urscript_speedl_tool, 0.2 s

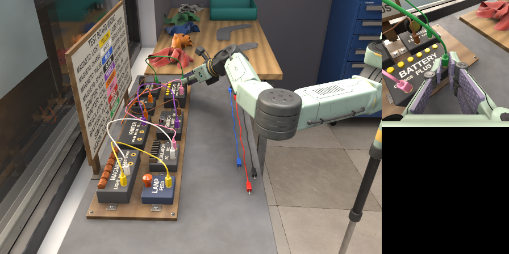R -22 512 1166, -62 54 58, 66 -5 75, 12. Base. Camera 594, -1 52 85, 100 2 0

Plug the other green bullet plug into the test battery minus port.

speedl(in_tool([0.008, -0.001, -0.006, 0.00, 0.01, 0.00]), a=5)
rq_move(200)
set_base([0.000, 0.000, 0.00])
